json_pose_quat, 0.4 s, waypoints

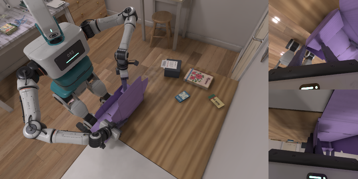R 549 -73 799, 2 82 -57, -100 5 4, 3. L 415 110 855, -1 -16 -99, 72 -68 10, 63. Base. Camera 923 -352 1728, -40 44 -81, 82 56 -10
{"right": {"position": [0.549, -0.073, 0.799], "rotation": [0.325, -0.603, 0.648, 0.334], "gripper": 0.003}, "left": {"position": [0.415, 0.110, 0.855], "rotation": [0.072, 0.917, 0.391, -0.035], "gripper": 0.063}, "base": [0.000, 0.000, 0.000]}

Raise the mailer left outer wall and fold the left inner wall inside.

{"right": {"position": [0.547, -0.073, 0.789], "rotation": [0.322, -0.606, 0.646, 0.335], "gripper": 0.000}, "left": {"position": [0.423, 0.109, 0.852], "rotation": [0.062, 0.918, 0.391, -0.031], "gripper": 0.058}}
